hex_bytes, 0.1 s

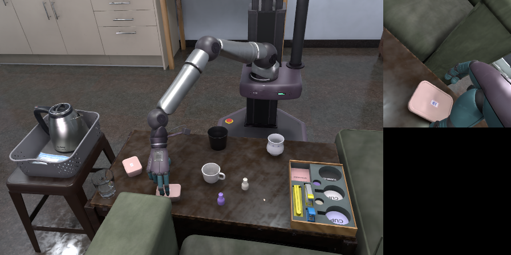R -165 831 803, 0 100 0, -4 0 -100, 81, tips 15 -1 124, 24 95 125, 6 95 125, -10 41 66, -21 39 59. Base. Camera 908, -5 59 81, 100 9 0

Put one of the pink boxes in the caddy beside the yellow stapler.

8017FF8807E58037E43A38007CA80080083A7FD800847801800800800800800800800800800
